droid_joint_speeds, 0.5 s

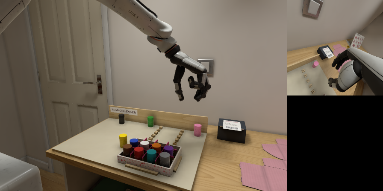R joints 21 34 80 -49 51 50, 715 -334 237, -1 0 -100, 44 -90 -1, 46, tips 21 32 176, 34 100 178, 9 100 178, -14 57 94, -30 56 84. Torso joints 569. Base. Camera -26 -471 410, 88 42 -22, 43 -90 -2

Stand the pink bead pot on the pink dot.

[-0.07, 0.77, -0.91, -0.13, 0.37, 0.13, 0.66, 0.000, 0.000, 0.000, 0.000, 0.000, 0.000, 0.000, 0.000, 0.000, 0.000, 0.000, 0.000, 0.000, 0.000, 0.000, 0.000, 0.000, 0.000, 0.000]
